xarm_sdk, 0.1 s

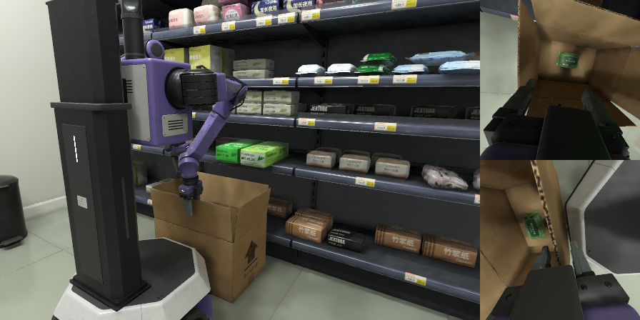R 265 -36 383, 9 0 -100, -100 0 -9, 42. L 417 136 507, 17 -14 -98, -2 -99 14, 94. Camera -588 -779 862, 83 50 -23, 52 -85 1
right.set_servo_cartesian([265.2, -36.2, 383.1, -174.6, -0.1, -89.9])
right.set_gripper_position(376)
left.set_servo_cartesian([417.2, 136.4, 506.9, 171.9, -9.9, 0.2])
left.set_gripper_position(850)

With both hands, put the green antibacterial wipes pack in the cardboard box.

right.set_servo_cartesian([265.3, -36.1, 384.0, -174.5, -0.1, -89.9])
right.set_gripper_position(14)
